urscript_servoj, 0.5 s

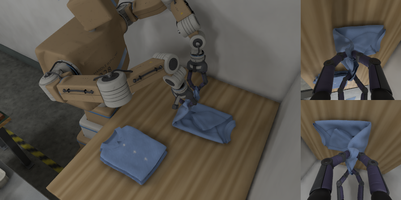R joints 114 8 -100 78 -65 16 -10, 491 -30 953, 21 32 -92, -98 12 -18, 1, tips 0 -9 145, 0 9 146. L joints 123 5 -117 74 -60 30 -20, 500 83 953, 16 -18 -97, 98 -8 18, 0, tips 0 9 145, 0 -8 146. Torso joints 416. Base. Camera 622 -723 1744, -28 61 -74, 92 39 -2
servoj([1.9827, 0.1472, -1.7375, 1.3606, -1.1391, 0.2721, -0.1669]) # right
rq_move(253) # right
set_thumb([0.000, -0.009, 0.145]) # right
set_index([0.000, 0.009, 0.146]) # right
servoj([2.1460, 0.0879, -2.0488, 1.2976, -1.0457, 0.5196, -0.3555]) # left
rq_move(255) # left
set_thumb([0.000, 0.009, 0.145]) # left
set_index([0.000, -0.008, 0.146]) # left
set_torso([0.416])
set_base([0.000, 0.000, 0.0000])

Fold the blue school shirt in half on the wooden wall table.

servoj([1.8992, 0.1298, -1.8032, 1.2908, -1.0369, 0.1566, -0.2421]) # right
rq_move(255) # right
set_thumb([0.000, 0.014, 0.132]) # right
set_index([0.000, -0.027, 0.123]) # right
servoj([2.0343, 0.1081, -2.0730, 1.2544, -0.9288, 0.3734, -0.3856]) # left
set_thumb([0.000, -0.013, 0.132]) # left
set_index([0.000, 0.027, 0.123]) # left
set_base([0.000, 0.000, 0.0006])
